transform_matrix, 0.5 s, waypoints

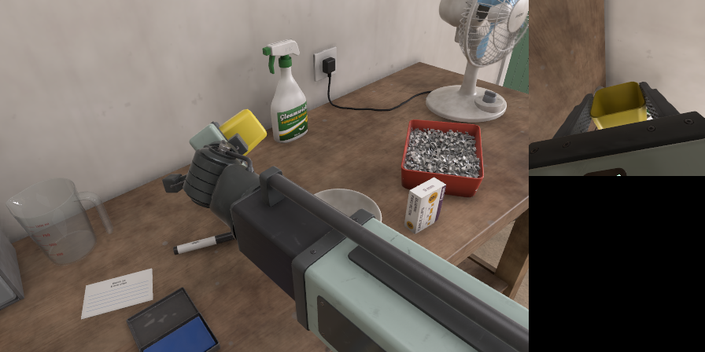R 579 -616 1056, 24 -89 -39, 56 -20 80, 74. Camera 340 -5 1462, 21 -77 -60, -98 -19 -11
matrix: 0.794 0.559 0.240 0.579 0.411 -0.202 -0.889 -0.616 -0.448 0.804 -0.389 1.056; gripper: 0.074

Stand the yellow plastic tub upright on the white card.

matrix: 0.743 0.053 0.667 0.682 0.635 -0.373 -0.677 -0.569 0.213 0.926 -0.311 1.075; gripper: 0.055
